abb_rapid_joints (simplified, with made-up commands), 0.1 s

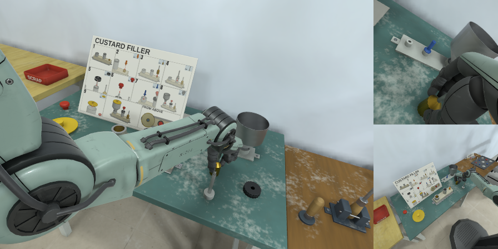R joints 24 4 78 7 -46 -12, 569 -175 46, 0 0 -100, 97 -26 0, 24, tips 20 34 148, 31 77 150, 8 77 149, -13 48 76. Torso joints 826. Camera 56 -210 545, 78 23 -58, 36 -93 11
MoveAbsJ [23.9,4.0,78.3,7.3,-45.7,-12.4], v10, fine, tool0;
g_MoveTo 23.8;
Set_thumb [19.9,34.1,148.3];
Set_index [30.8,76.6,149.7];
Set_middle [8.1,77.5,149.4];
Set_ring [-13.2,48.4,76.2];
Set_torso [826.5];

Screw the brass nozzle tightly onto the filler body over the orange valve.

MoveAbsJ [23.9,4.0,78.5,7.3,-45.9,-12.4], v10, fine, tool0;
g_MoveTo 9.0;
Set_thumb [20.5,46.5,144.9];
Set_index [30.0,71.3,148.3];
Set_middle [8.0,72.2,147.7];
Set_ring [-13.2,48.5,73.2];
